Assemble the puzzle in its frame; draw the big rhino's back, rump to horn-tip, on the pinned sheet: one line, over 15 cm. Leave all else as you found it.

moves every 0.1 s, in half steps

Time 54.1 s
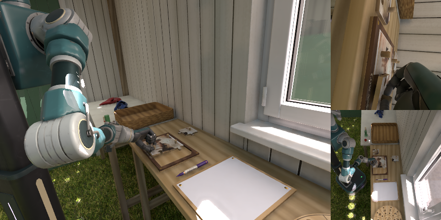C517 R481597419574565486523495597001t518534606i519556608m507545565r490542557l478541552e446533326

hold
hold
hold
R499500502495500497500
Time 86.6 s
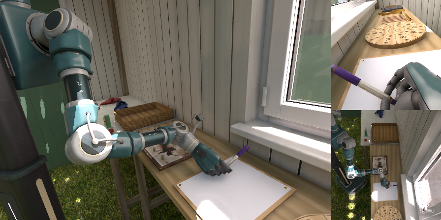C517 R549599376571569513521496402000t518536605i519556607m507545563r490542556l478542551e447547345

R515500481
R514500480
R513500475
R512500472e510488485
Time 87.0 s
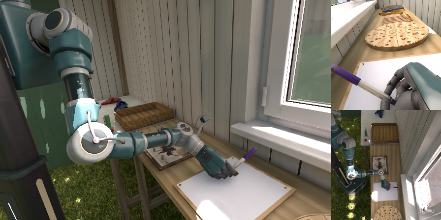C517 R553599372571569513521496402000t518536605i519556607m507545563r490542556l478542551e448546344

R512500472e513488485
R514498473
R517500475
R520498475
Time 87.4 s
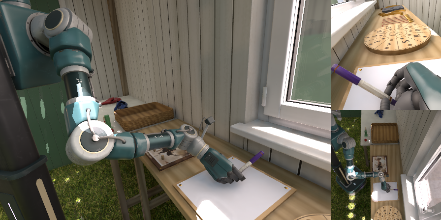C517 R556599366571569513521496402000t518536605i519556607m507545563r490542556l478542551e450544341

R520500475
R518500474
R511500474
R506498477
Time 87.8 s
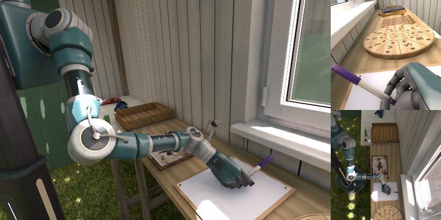C517 R560599360571570513521496402000t518536605i519556607m507545563r490542556l478542551e452543340

R502500480
R499500480
R494500481e499490487
R487500484
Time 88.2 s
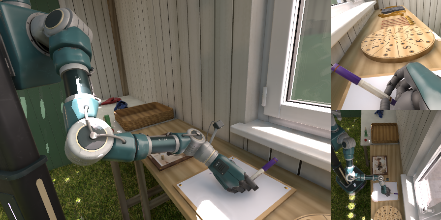C517 R560599356571570513521496402000t518536605i519556607m507545563r490542556l478542551e451542338

R481500482
R477500481
R477500481
R481500485
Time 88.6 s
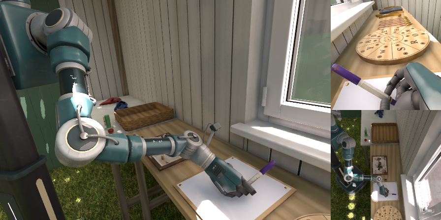C517 R556599352571570513521496402000t518536605i519556607m507545563r490542556l478542551e447540335

R491500489
R499500494
R507500497
R511500498
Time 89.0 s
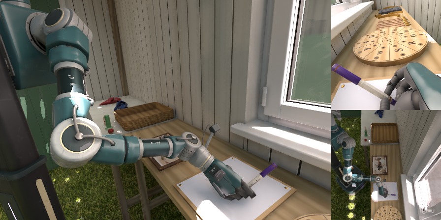C517 R555599350571570513521496402000t518536605i519556607m507545563r490542556l478542551e446540334

R509500497
R503500495
R496498495
R491498496
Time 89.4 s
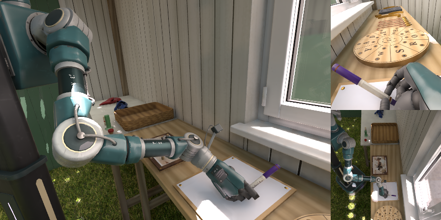C517 R556599349571570513521496402000t519536605i519556607m507545563r490542556l478542551e447540334

R486500495
R486500492
R490500490e499494492
R497500491
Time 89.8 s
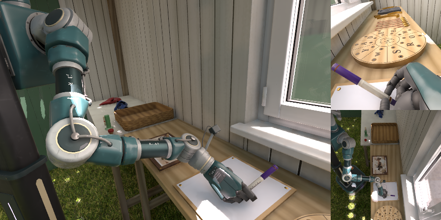C517 R554599348571570512521496402000t519536605i519556607m507545563r490542556l478542551e445539332

R507500490
R515500486
R520500485
R522500486
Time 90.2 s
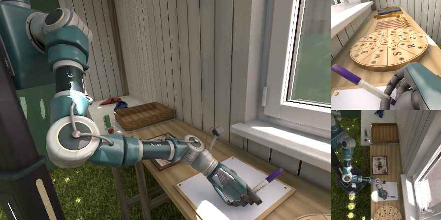C517 R557599345571570512521496402000t519536605i519556607m507545563r490542556l478542551e447538332

R526498491
R528498491
R529500493e531496505
R527500497
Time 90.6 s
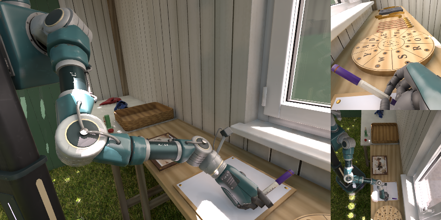C517 R562599342571569513521496402000t518536605i519556607m507545563r490542556l478542551e451538332

R517500500
hold
hold
hold
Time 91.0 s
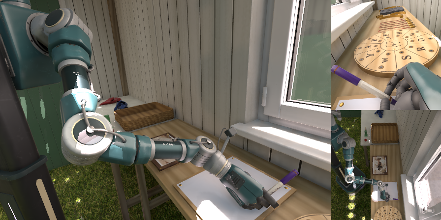C517 R565599342571570513521496402000t518536605i519556607m507545563r490542556l478542551e453537333

R497482500499500502500
R494464505498498503500
R477452518493496510500
R455456532490494518500e495476472
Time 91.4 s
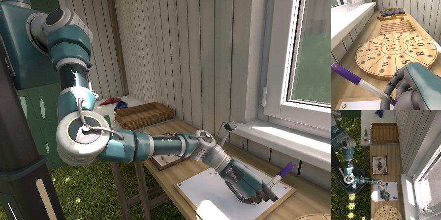C517 R563594343568572512523495403000t518536605i519556607m507545563r490542556l478542551e452535330

R437468544488494524500e494478477
R430486551487492525500e495488487
R427496556484492526500e495496494
R426498558484492526500e498500499
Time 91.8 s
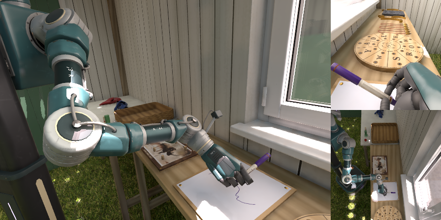C517 R549590352555583508528490405000t518536605i519556607m507545563r490542556l478542551e450532326

R424498557487492525500e500502503
R424500557487492525500e504504505
R424500557486492527500e508506510
R426498558486492527500e511510515
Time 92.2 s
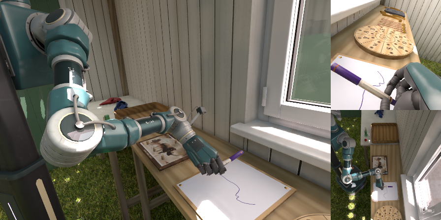C517 R534590363539592502535487407000t518536605i519556607m507545563r490542556l478542551e450533327

R426498558486494527500e513514519
R426500558486494527500e516516523
R427504556486492527500e515520528
R431512554487492525500e514522532
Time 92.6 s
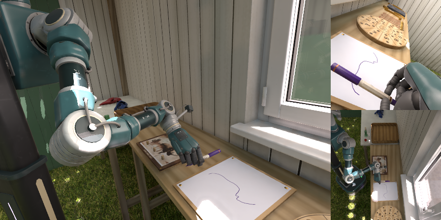C517 R518590374522597495542486411000t518536605i519556607m507545563r490542556l478542551e452536331

R446534543488492524500
R466554528488494521500
R486556512491496516500
R495544507
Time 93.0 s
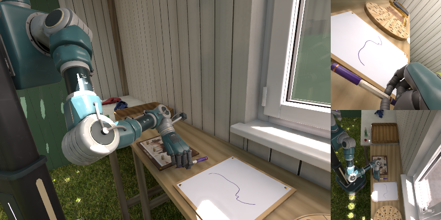C517 R510599380508599487548485414000t518536605i519556607m507545563r490542556l478542551e454540337

R499530502
R497522500
R497516500
R499512502
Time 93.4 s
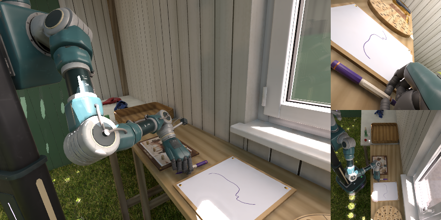C517 R510605380507599487548486414000t518536605i519556607m507545563r490542556l478542551e453542339

hold
hold
hold
R498498499t500507496i501493496
Rt500501500i500499500
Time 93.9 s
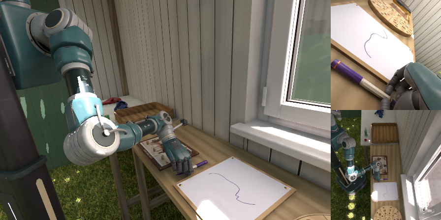C517 R510605380507599488548486414000t518536605i519557607m507545563r490542556l478542551e453542339

Rt500499500i500501500
R499498502t500498500i500501500
Rt500498500i500502499
R499496502t501497501i500502499
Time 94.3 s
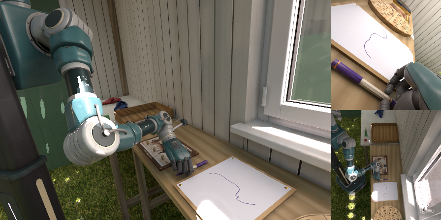C517 R510605380507599488548486414003t518533605i518559607m507545563r490542556l478542551e453542339

R499480502t500494502i499507500m500499504r500500503l500499503e510492492
R498462499501500498500t500496500i499505500m500498507r500499503
R502444497511496488500t499498500m500498507r500498507l501498506
R503438495523492477500t499499500i499503500m500500506l500499504
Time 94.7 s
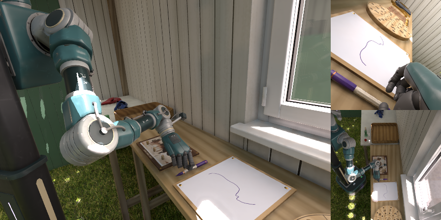C517 R511597380512599493549487414009t518529606i518564607m507543570r491540561l479540555e453539335

R509434494531488470500t499493502i499508500m500500505l500500503e464458436
R517438493531488466500t499491500i499512500r500500502l500500502e461454436
R526446494531488466500t498491501r500500502e463454445
R529454496530488467500t498494500e462460454
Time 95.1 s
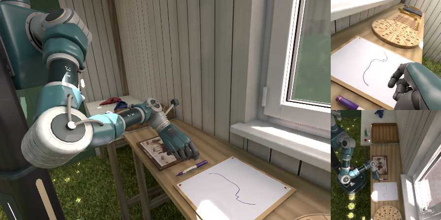C517 R516585380534593516555494416025t516520607i517576607m507543574r490540565l478540558e446531323

R527466497524490476500t499497500r500500502l500500501e470468467
R519476497517494483500e480480479
R510488500
Rt501500499l501499501
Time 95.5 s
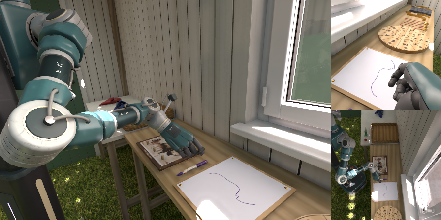C517 R520581379542587527557497418027t516518607i517577607m507543574r490540566l478540559e441526318

hold
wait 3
R498500503
hold
hold
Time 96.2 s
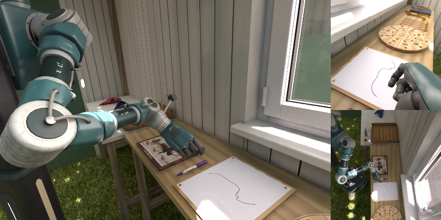C517 R520581379542587526557497418027t517518606i517577607m507543574r491540566l479539560e441526319

hold
hold
hold
hold
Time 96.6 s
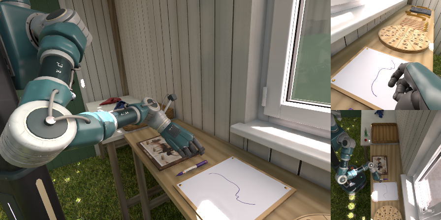C517 R520581379542587526557497418027t517518606i517577607m507543574r491540566l479539560e441526319

hold
hold
